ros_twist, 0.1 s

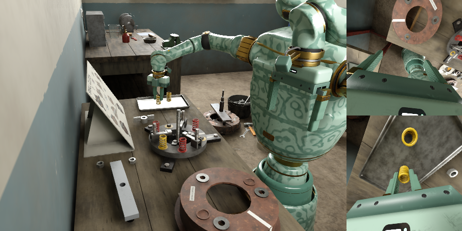R 388 -571 46, 1 0 -100, -64 77 -1, 26. L 416 267 322, 0 0 -100, 0 -100 0, 110. Base. Camera 907 631 582, -41 -80 -44, -90 45 2

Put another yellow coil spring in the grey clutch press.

right_twist: {linear: {x: 0.065, y: 0.106, z: 0.127}, angular: {x: 0.00, y: 0.00, z: 0.00}}
right_gripper: {position: 0.000}
left_twist: {linear: {x: 0.000, y: 0.000, z: 0.000}, angular: {x: 0.00, y: 0.00, z: 0.00}}
left_gripper: {position: 0.110}
cmd_vel: {linear: {x: 0.000, y: 0.000}, angular: {z: 0.00}}
